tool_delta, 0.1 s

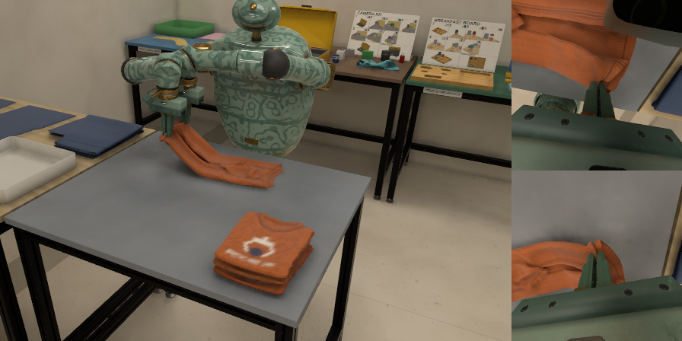R -266 560 1348, -7 100 3, -94 -8 34, 4. L -225 559 1462, -8 100 3, -94 -8 34, 2. Base. Camera 686, 1 45 89, 100 -3 0

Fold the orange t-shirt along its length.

R500486481495500500496 L500485480495500500498 B500500500
